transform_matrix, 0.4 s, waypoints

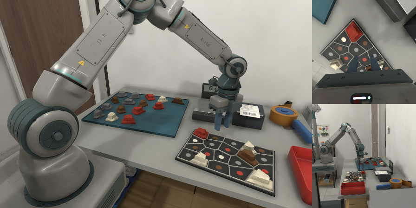R 452 -379 86, 0 0 -100, 72 -69 0, 34. Base. Camera -179 -363 455, 84 33 -43, 36 -93 -1
matrix: 0.689 0.725 -0.004 0.452 0.725 -0.689 0.001 -0.379 -0.002 -0.003 -1.000 0.086; gripper: 0.034
base: 0.000 0.000 0.000

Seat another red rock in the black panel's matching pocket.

matrix: 0.795 0.607 -0.004 0.542 0.607 -0.795 -0.002 -0.235 -0.005 -0.001 -1.000 0.093
